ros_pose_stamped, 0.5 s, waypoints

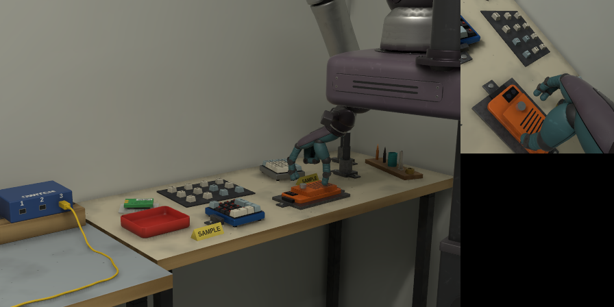R 418 -226 873, 0 0 -100, 100 7 0, 67, tips 15 6 124, 24 88 125, 7 88 125, -10 41 66, -21 39 60. Base. Camera -442 1091 1311, 63 -74 -24, -76 -65 0
pose: {position: {x: 0.4182, y: -0.2263, z: 0.8733}, orientation: {x: -0.682, y: -0.732, z: -0.001, w: 0.001}}
gripper: {position: 0.0674}
thumb: {thumb_x: 0.0150, thumb_y: 0.0056, thumb_z: 0.1242}
index: {index_x: 0.0241, index_y: 0.0880, index_z: 0.1253}
middle: {middle_x: 0.0066, middle_y: 0.0880, middle_z: 0.1248}
ring: {ring_x: -0.0097, ring_y: 0.0406, ring_z: 0.0661}
little: {little_x: -0.0214, little_y: 0.0390, little_z: 0.0596}
base: {forward: 0.0000, left: 0.0000, turn_left: 0.000}

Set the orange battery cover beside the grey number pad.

pose: {position: {x: 0.4172, y: -0.2281, z: 0.8539}, orientation: {x: -0.777, y: -0.630, z: 0.003, w: -0.003}}
gripper: {position: 0.0532}
thumb: {thumb_x: 0.0150, thumb_y: 0.0116, thumb_z: 0.1243}
index: {index_x: 0.0240, index_y: 0.0795, index_z: 0.1253}
middle: {middle_x: 0.0066, middle_y: 0.0800, middle_z: 0.1248}
ring: {ring_x: -0.0098, ring_y: 0.0406, ring_z: 0.0662}
little: {little_x: -0.0207, little_y: 0.0395, little_z: 0.0589}
base: {forward: 0.0000, left: 0.0001, turn_left: 0.000}
